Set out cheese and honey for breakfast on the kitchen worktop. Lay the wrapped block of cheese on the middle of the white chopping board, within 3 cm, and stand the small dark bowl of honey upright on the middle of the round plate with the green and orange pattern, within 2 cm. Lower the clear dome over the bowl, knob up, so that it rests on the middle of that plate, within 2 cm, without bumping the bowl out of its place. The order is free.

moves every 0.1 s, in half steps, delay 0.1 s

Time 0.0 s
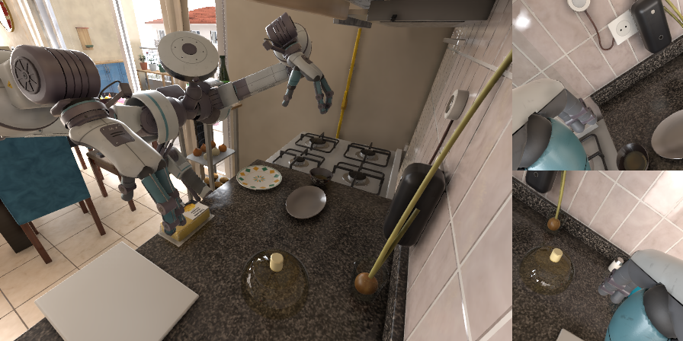C530 R451570337500600500586500449119t521486652i530630654m506630655e325548385 L541553457500600499414500552119t522514652i530370654m506370654e550535576

hold
R499506511t500503501i500497501m500496500
R499516526t500504501i500495501m500495500
R499530548t500505501m500495500
R498542570t500504501i500495500m500495500e474528508
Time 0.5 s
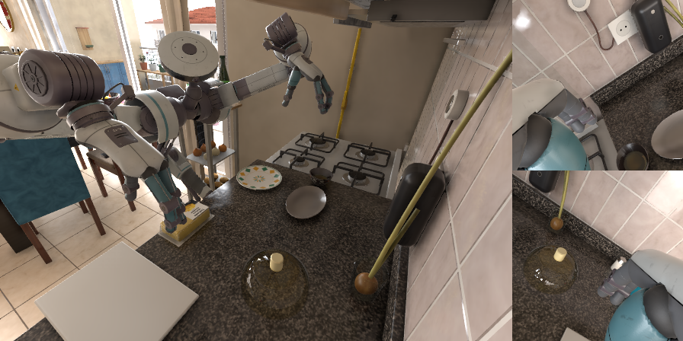C530 R451573340500600500586500449116t521490653i530625655m506626654e324550385 L541553457500600499414500552119t522514652i530370654m506370654e550535576

R498550585500502500500i500499500m500499500e469506519
R497554591t500509502i500495501m500497500e464484530
R497556596t500501500i500499500
R499558597t500503500i500497500
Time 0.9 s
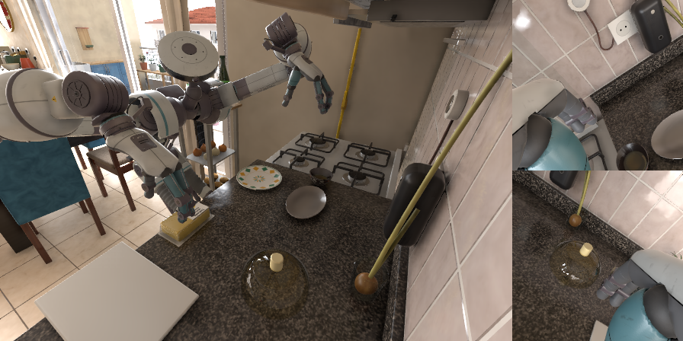C530 R451584358501600499585499448106t521496654i530621655m506623654e317552389 L541553457500600500414500552119t522514652i530370654m506370654e550535576

R499562592502502501500t500511501i500492501m500495500
R497568587t500498499i500501499m500499500
R497572572t500497499i500503499
R501576555i500505499m500502500
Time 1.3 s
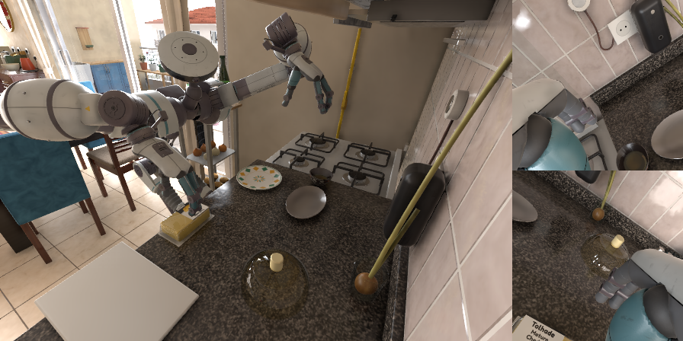C530 R450597377500600499585500447099t521500654i530618655m506620654e313547394 L541553456500600500414500552119t522514652i530370654m506370654e550535576

R499570535502500501500
R499552517
R500528504
hold
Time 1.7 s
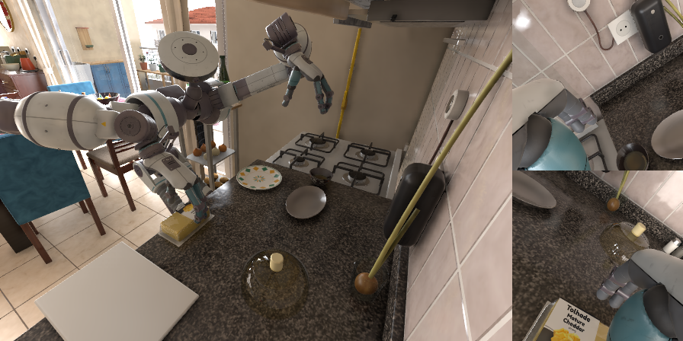C530 R450610384500600500585500447106t521495653i530621655m506621654e312546395 L541553456500600499414500552119t522514652i530370654m506370654e550536576

R500502500
hold
hold
R498512499
R496530500
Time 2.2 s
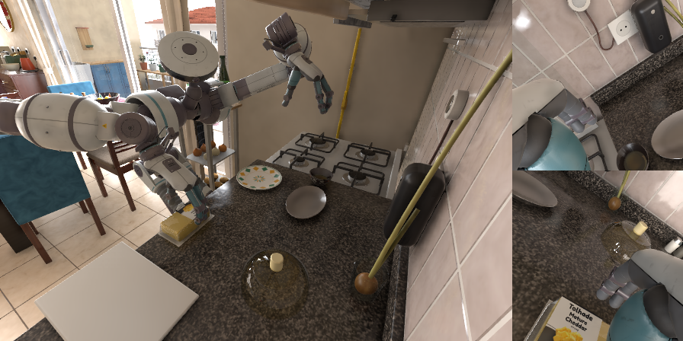C530 R450610384500600500585500447106t521495653i530621655m506621654e312546395 L541553457500600499414500552119t522514652i530370654m506370654e550535576

R496540500t500504500i500496500m500496500
R497540501t500507500i500493500m500493500
R500528500t500510500i500490500m500490500
Rt500511500i500489500m500489500
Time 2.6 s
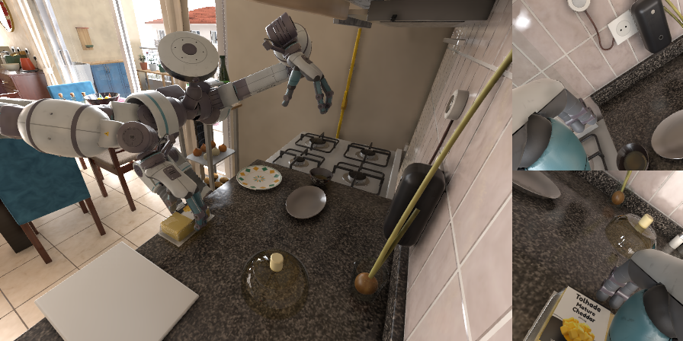C530 R449617384500600500585500447099t521499653i530617655m506618654e313546394 L541553457500600499414500552119t522514652i530370654m506370654e550536576

R500502500t500511500i500489500m500489500
Rt500505500i500495500m500493500
Rt500505500i500497500m500499500
Rt500517500i500490500m500496499
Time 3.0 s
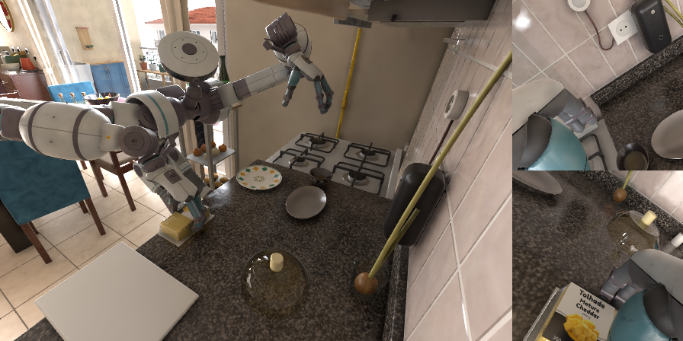C530 R449619384500600500585500447081t522506653i530608655m506608655e313547394 L541553457500600499414500552119t522514652i530370654m506370654e550536576

Rt501529498i500483499m500492499
Rt501531498i500481499m500490499
Rt502531497i500479499m500488499
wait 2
R499482497
R496462489
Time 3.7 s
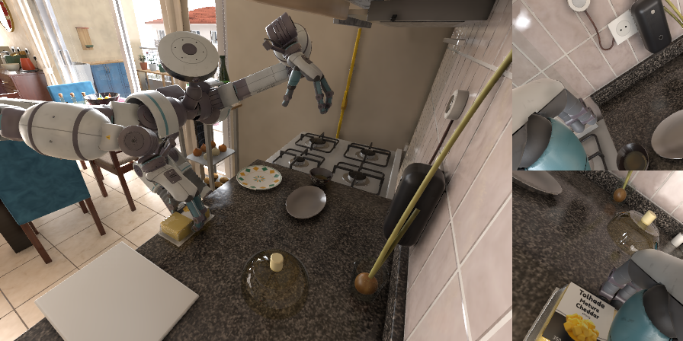C530 R449619384500600500585500447078t521509654i530607655m506608655e313547394 L541553457500600499414500552119t522514652i530370654m506370654e550536576

R488446468e483486518
R479442446
R470456422
R465476404500498500500
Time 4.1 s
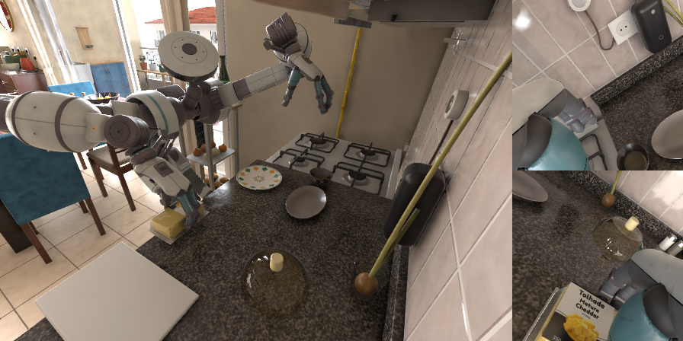C530 R446609375500600500585500447078t522509654i530606655m506608655e310544398 L541553457500600499414500552119t522514652i530370654m506370654e550535576

R463492396
R462498394498500499500
R463498396
R462496398
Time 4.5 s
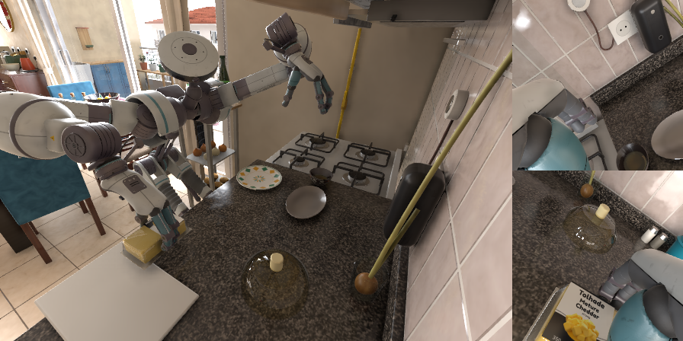C530 R439607354500600500585500448078t522509654i530606655m506608655e307542401 L541553456500600499414500552119t522514652i530370654m506370654e550535576

R462500398
R463506401
R467518410
R473528426
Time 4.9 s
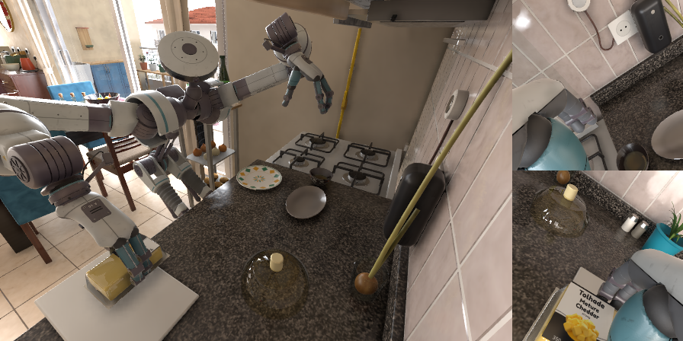C530 R431608333501600500585500448078t522509654i530606655m506608655e307546399 L541553456500600499414501552119t522514652i530370654m506370654e550535576

R483532452
R492528479
R497516496
hold
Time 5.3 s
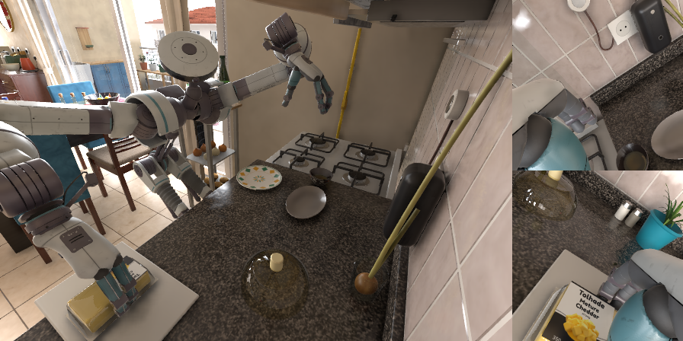C530 R428615323500600500585500448078t522509654i530606655m506608655e309550396 L541553456500600499414500552119t522514652i530370654m506370654e550535576

hold
hold
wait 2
R502500501
R502504501
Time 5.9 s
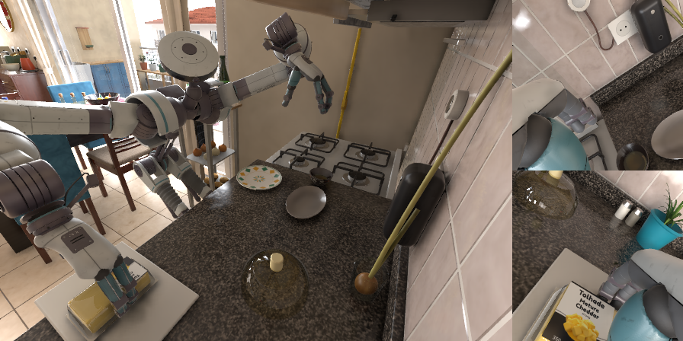C530 R428615324500600500585500447078t522509654i530606655m506608655e309549397 L541553456500600500414500552119t522514652i530370654m506370654e550535576

R500508500
R500508500
R500508500
R499508502
